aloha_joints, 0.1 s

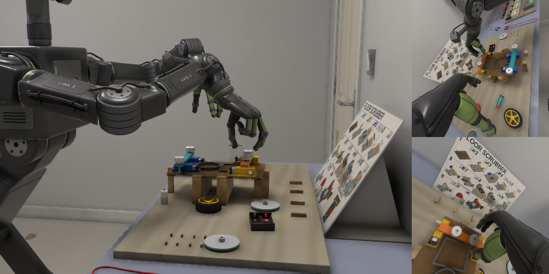R joints 77 12 -67 80 38 -93 64, 603 -28 989, -1 -1 -100, 99 -15 -1, 43, tips 15 18 124, 24 76 125, 6 75 125, -10 40 66, -22 39 59. L joints 78 62 -61 115 89 -73 7, 455 203 1045, -1 0 -100, -71 71 1, 96, tips 15 12 123, 24 -105 124, 6 -104 125, -10 -41 65, -22 -40 59. Torso joints 411. Base. Camera 699 -1193 1221, -17 97 -18, 99 17 -1
[1.367, 1.078, -1.066, 2.001, 1.545, -1.269, 0.119, 1.00, 0.015, 0.012, 0.123, 0.024, -0.105, 0.124, 0.006, -0.104, 0.125, -0.010, -0.041, 0.065, -0.022, -0.040, 0.059, 1.341, 0.212, -1.165, 1.389, 0.669, -1.620, 1.124, 0.44, 0.015, 0.018, 0.124, 0.024, 0.076, 0.125, 0.006, 0.075, 0.125, -0.010, 0.040, 0.066, -0.022, 0.039, 0.059, 0.411, 0.000, 0.000, 0.000]

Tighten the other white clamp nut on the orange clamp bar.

[1.382, 1.013, -1.097, 2.007, 1.416, -1.286, 0.317, 0.82, 0.015, 0.001, 0.124, 0.024, -0.094, 0.125, 0.006, -0.093, 0.125, -0.010, -0.040, 0.066, -0.021, -0.039, 0.060, 1.315, 0.342, -1.130, 1.557, 0.734, -1.601, 1.022, 0.44, 0.015, 0.018, 0.124, 0.024, 0.076, 0.125, 0.007, 0.076, 0.126, -0.010, 0.040, 0.066, -0.021, 0.039, 0.059, 0.411, 0.000, 0.000, 0.000]
